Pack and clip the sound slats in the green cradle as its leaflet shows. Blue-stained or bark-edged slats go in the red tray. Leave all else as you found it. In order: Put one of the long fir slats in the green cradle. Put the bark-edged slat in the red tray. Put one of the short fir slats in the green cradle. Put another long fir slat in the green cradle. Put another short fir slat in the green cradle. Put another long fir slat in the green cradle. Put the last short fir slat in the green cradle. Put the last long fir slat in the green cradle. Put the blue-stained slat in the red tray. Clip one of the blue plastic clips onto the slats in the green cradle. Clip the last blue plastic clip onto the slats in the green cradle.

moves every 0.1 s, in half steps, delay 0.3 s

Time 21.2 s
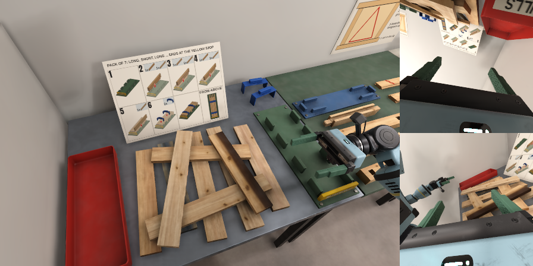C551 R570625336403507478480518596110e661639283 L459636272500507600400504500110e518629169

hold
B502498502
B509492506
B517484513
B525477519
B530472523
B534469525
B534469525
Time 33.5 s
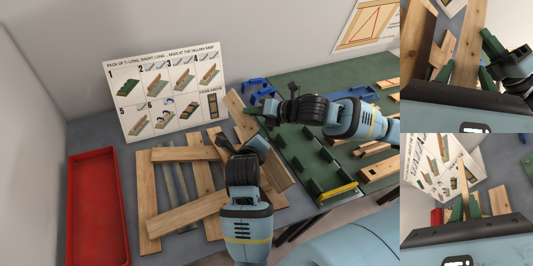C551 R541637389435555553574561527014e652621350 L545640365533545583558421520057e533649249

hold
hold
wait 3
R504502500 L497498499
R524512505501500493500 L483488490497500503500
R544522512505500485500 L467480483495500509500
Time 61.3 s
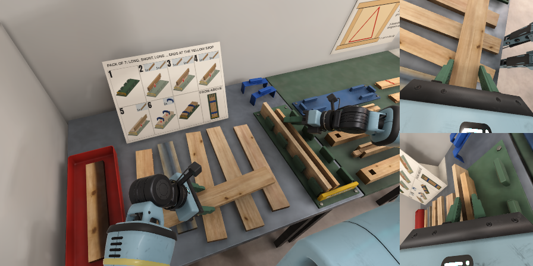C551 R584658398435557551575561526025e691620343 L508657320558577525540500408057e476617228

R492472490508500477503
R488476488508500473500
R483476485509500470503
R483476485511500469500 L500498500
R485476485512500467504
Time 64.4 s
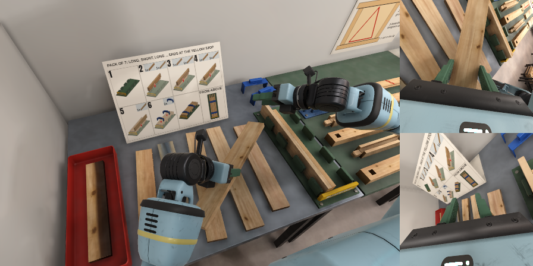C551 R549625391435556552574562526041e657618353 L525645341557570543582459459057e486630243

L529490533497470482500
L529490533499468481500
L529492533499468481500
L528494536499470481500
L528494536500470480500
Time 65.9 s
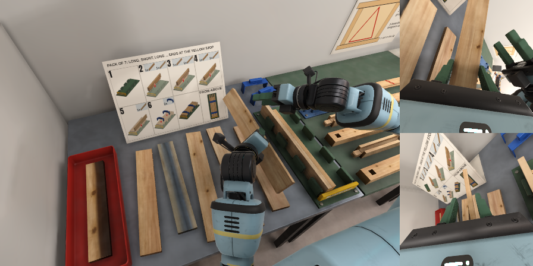C551 R549625391435556552574562526041e657618353 L545641366536547581558421520057e524647250

R498502501500500500496
R487520499
R475536497500502500492
R471544497
R472540496500500500489 L500498500
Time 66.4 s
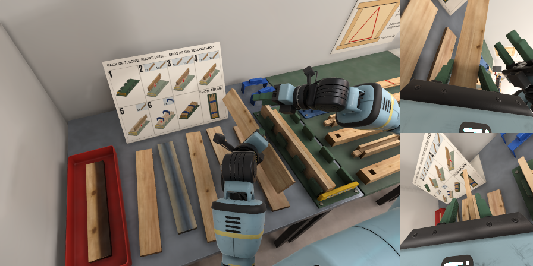C551 R549626391435556552574562526041e657619353 L545641366536547580558421520057e524647251

R476536495
R480528493
R489516494
R497506497
R500500500
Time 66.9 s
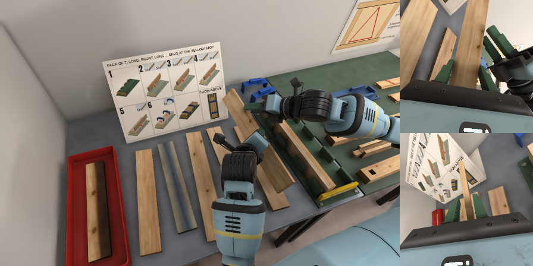C551 R542636390436556552575562526030e651622349 L545640366536547580558421520057e524647251

R500500500500500500470
hold
hold
hold
hold
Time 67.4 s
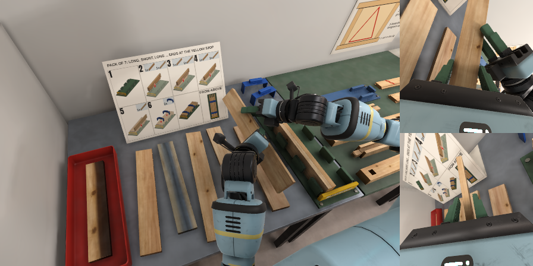C551 R541638390436556552575562526020e651623349 L545640366536547580558421520057e524647251

hold
hold
hold
L500500500500500500527
hold
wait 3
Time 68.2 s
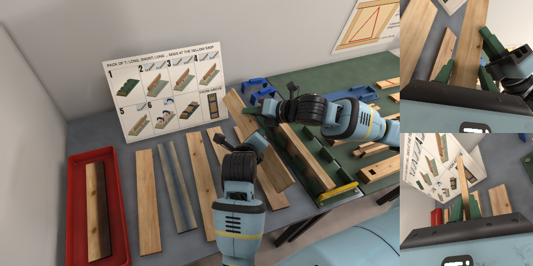C551 R541638390436556553575561526014e651623349 L545640366536547581558421520071e524647251

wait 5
R504502500 L497498497
R525512509 L472486490499500503500
R553520517501500497500 L443476478499500507500
R579514523502500495500e572500500 L418490465496502517500
R596504527503500492500e583492502 L405516455494504526500
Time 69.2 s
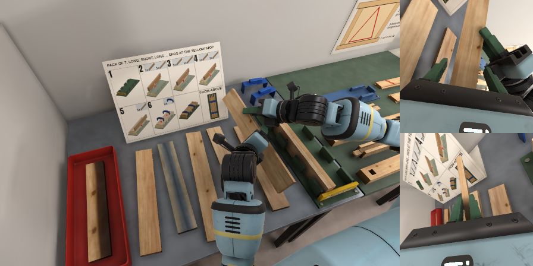C551 R543639390436556553575561526014e653623349 L543639365536548580559422520084e522647250

R605498528502500490500 L399528451492504534500e433474450
R605498528502500490500 L397530450493504535500e439472448
R605498528502500488500 L397532452492504534500
R605500528502500488500 L397532452492502534500
R604496530502500490500 L397528452492502534500
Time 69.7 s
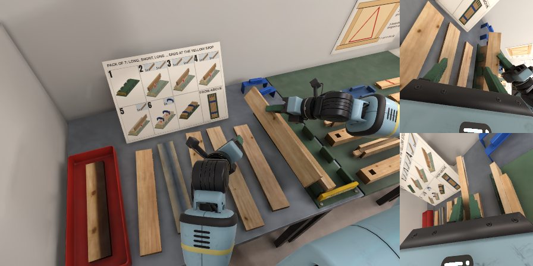C551 R568640397440559554579555528014e675620349 L518642353525559577576439522084e505641239

R599504528501500491500 L397530450492504534500
R585512527 L396530453492504534500
R568518523501500497500 L396528453492504534497
R540512513 L396528453492502534500
L397528452493502535500
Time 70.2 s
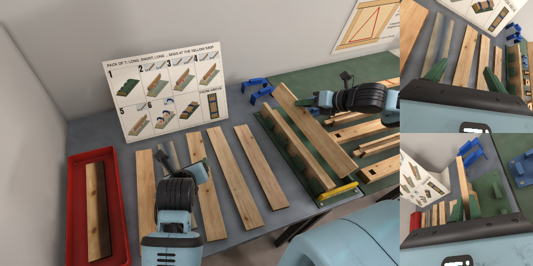C551 R595641404444563555583548529014e697610347 L490651340507569572592467523084e491630225

R500500500 L403526454492502534500
L414522460493502529500
L447512477496502517500
hold
hold
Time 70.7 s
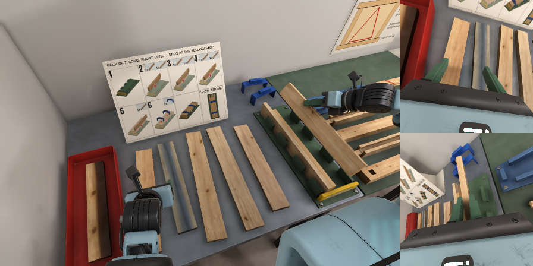C551 R600643406445562555583548529014e701608346 L463658328487573567598497521081e484620215

hold
hold
hold
R487524495 L494520511500498500500
R474550489 L487540521
R466564486497500499500 L485548521501498502500
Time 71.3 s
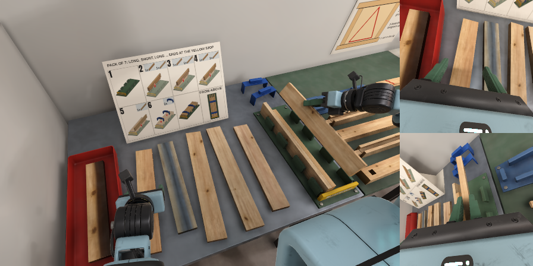C551 R600643406445562555583548529014e701608346 L461659327486573567598500521081e484619214

R466560486 L489544515501498502495
R472552486 L494540507
R479540485 L496534502500498500460
R484524487 L499520498500500500460
R489512489 L501508497500500500460
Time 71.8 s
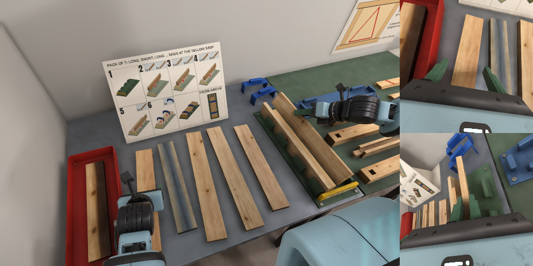C551 R592656403445563555583548529014e693617344 L459669332485573567598500522076e485624220

R495504489497502499500 L499504498500500500490
R498504486498502501500 L500504500500500500490
R500504489 L500504500500500500490
R498504496496498502515
R498504496498498501511
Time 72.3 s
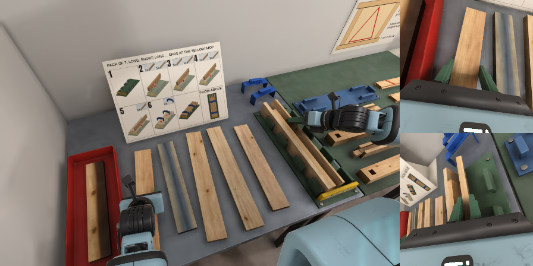C551 R590661401446563555584546529014e691620343 L459672332484573567597500522057e486624220

R498502496498500501500
hold
L500500500
L500478500
L502454499e493490494
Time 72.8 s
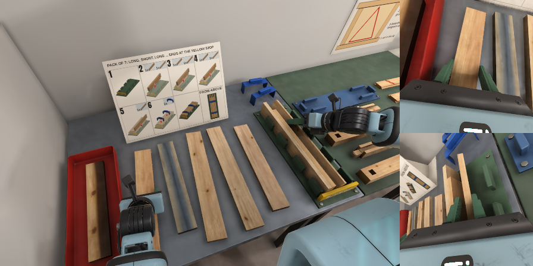C551 R590661400445563554583547529025e691620342 L459672332484573567597500522057e486624220

L500438500e488486496
R500500500498500501500 L502442499
R499496498495500509500 L501464502
R497486499494500518500
R495488498493500520500
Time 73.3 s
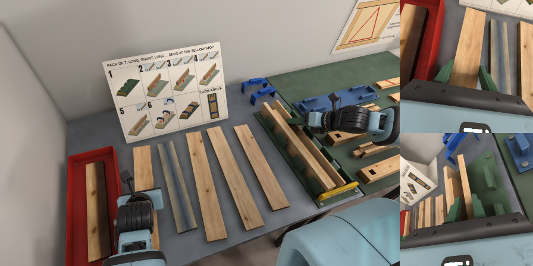C551 R590661400445564554583548529025e691619343 L459663331484573567597500523057e484622219

R490488498494500516500
R490490496496500512500
R487490495498500510500
R492482497499500503500
R497468499501500493503
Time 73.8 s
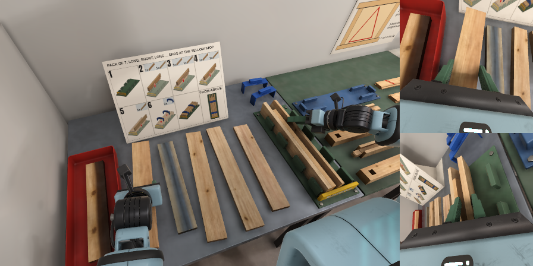C551 R588658400437558551576560526025e694619341 L459660332484573567597500523057e483621219

R496466495506500484500
R487472490508500477504
R480476484510500472500e463502520
R476476484511498469504e453502522
R478478483511500469500
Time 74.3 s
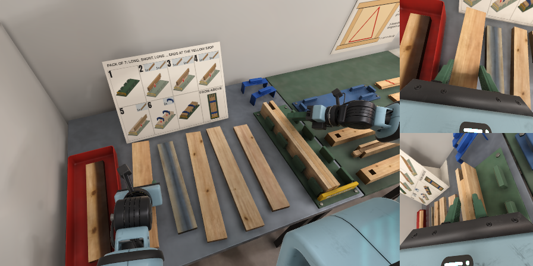C551 R586652398439560552579556527030e691618345 L459660332484573567597500523057e483621219

R477476481511500469503
R477476481510500468500
R478474483510500468503
R480476484510500472500
R483480485510500476500
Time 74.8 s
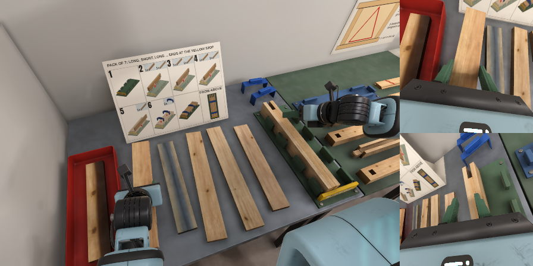C551 R580645394457569558590529532037e677617351 L459660332484573567597500523057e483621219

R490488491505500485500
hold
hold
R503502501500500500500
hold
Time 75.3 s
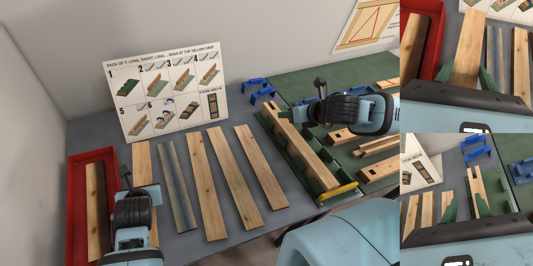C551 R576640390472572563594507533040e667615355 L459660332484573567597500523057e483621219

R500500500
R489494500499500507500 L518492506500500496500
R472486501496500517500 L548480517503498486500
R459478500493500525500 L577468528506498478500
R451472501491500530500 L595464536508498473500
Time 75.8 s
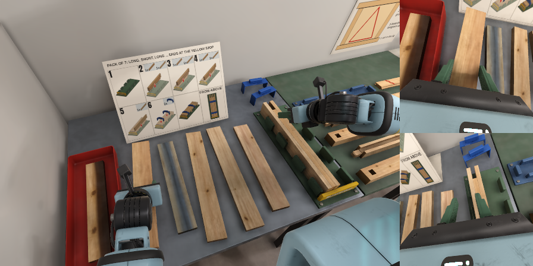C551 R576640390472572563594508533040e667615355 L459660332484573567597500523057e484621219

R446470501490500532500 L603462539508496468500
R446470501490500532500 L608464539508496468500
R446468501491502534500 L608466539508496468500
R446466501491502534500 L608470539508496468500
R450470499490500532500 L608474539508498468500
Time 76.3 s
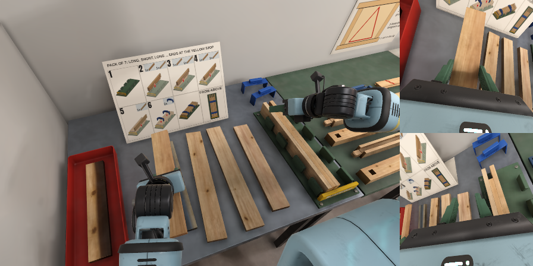C551 R564634391454568558589533531040e662617354 L482651340499571571594476525057e489629227

R454472500490500528500 L608476541511498469500e562544545
R468480501493500520500 L608480541511496469500
R485490500 L610484541510496468500
L610486541510496468500
R500498500501500502500 L608490541511496469500
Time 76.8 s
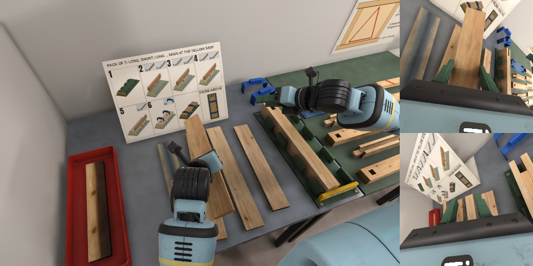C551 R550626391437557553576560526040e657619352 L511643351516562577582449525057e504641238

L602492537509496470500
L592496533508496473500
L566498522507498482500
L530500509
L505498502501500497500
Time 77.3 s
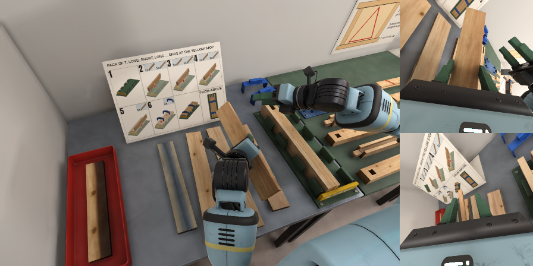C551 R549625391436556553574562526040e657620352 L540640362529549582563425522057e525648246

hold
hold
R490520496500500500496
R477538492500500500492 L499500498
R470544491
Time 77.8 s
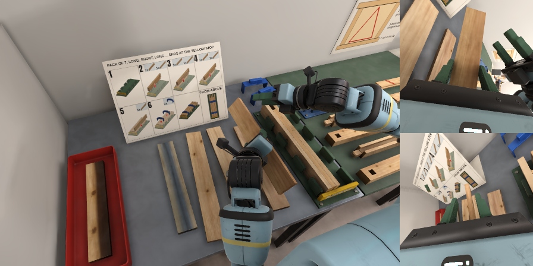C551 R549625391436556553574562526040e657620352 L546640364531545584558421521057e528648247

R472540490
R475534491
R482528493
R490516496499498498500
R497506499499498498497
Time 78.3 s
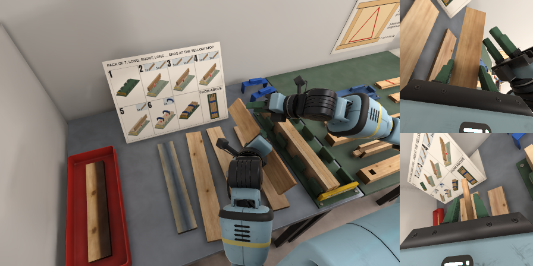C551 R543634389436556552574562526032e652623348 L546640364531545584558421521057e528648247

hold
R500502500500500500470
hold
hold
hold
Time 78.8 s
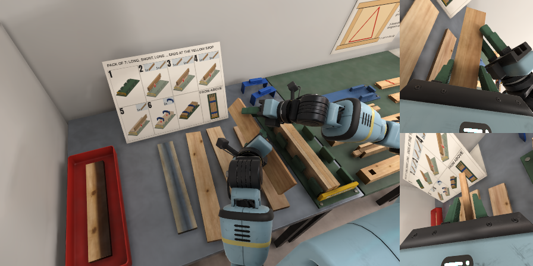C551 R541637388436556552575561526022e651624348 L546640364531545584558421521057e528648247

hold
hold
hold
hold
L500500500500500500527
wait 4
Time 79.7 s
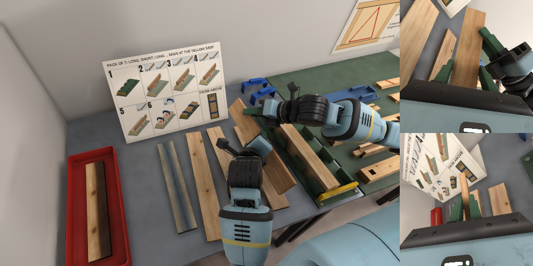C551 R541638388436556552575561527014e651624348 L546640364531545584558421521073e528648247

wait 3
R504500500500502500500 L497498499
R530510509 L476486490499502503500
R558520519501500497500 L455478480497502508497
R585516527502498495500e577498502 L449494471495504519500
R602504531501500491500 L454516467492504527495
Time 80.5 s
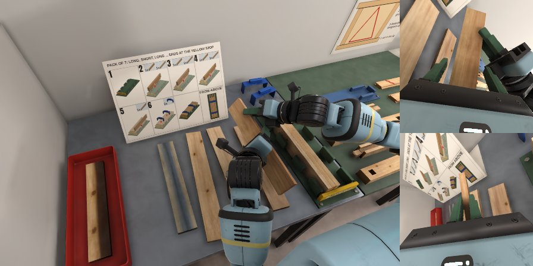C551 R544638389436556553575561526014e653624348 L544639363531545584559422521084e526648247

R609500532502500490500 L457530466490506532500
R610498534502500490500 L457532466490506532500
R609500532502500490500 L457532466488506533500
R609498532502500490500 L457530466488506533496
R607500533502500490500 L459530465490506532500
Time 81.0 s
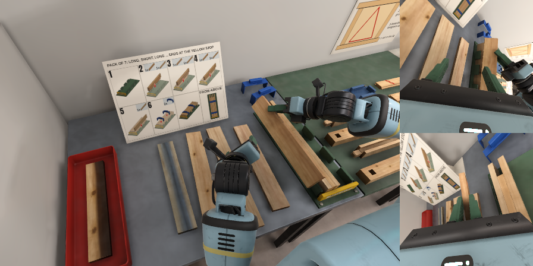C551 R570640397440559554579555528014e677620349 L531643355522558579576440523079e514645241

R605502532501500491500 L457532464490506532500
R590512529500500494500 L457532464490506532500
R574518526 L456530467490506532496
R543514515 L457530466488506533500
L456528467490506532500
